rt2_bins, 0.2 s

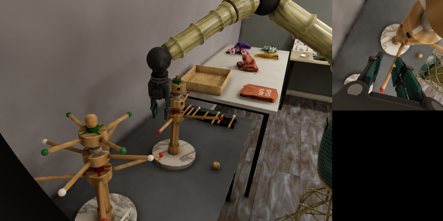R 770 185 298, 5 -15 -99, -94 -33 0, 33. Camera 330 903 756, 44 -76 -47, -86 -51 2

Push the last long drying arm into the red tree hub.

0 159 110 140 127 128 169 179
